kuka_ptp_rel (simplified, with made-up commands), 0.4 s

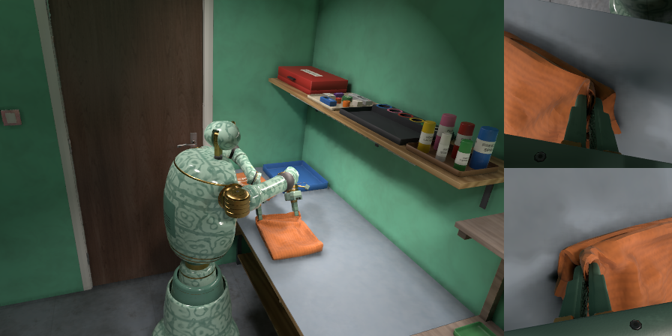R joints 103 -17 -122 45 -118 117 24, 546 -17 47, -5 -50 -87, -7 -86 50, 4. L joints 91 37 -101 130 89 -62 106, 348 21 45, -4 -49 -87, 8 87 -49, 6. Torso joints 251. Base. Camera -486 -1463 1107, 42 81 -42, 90 -44 5

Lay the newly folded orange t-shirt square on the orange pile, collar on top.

R: PTP_REL {A1 -0.53, A2 -3.26, A3 -0.98, A4 -5.57, A5 0.45, A6 1.64, A7 -3.33}
R: GRIP(20.5)
L: PTP_REL {A1 0.54, A2 2.65, A3 0.27, A4 0.72, A5 1.82, A6 0.44, A7 -2.79}
L: GRIP(21.0)
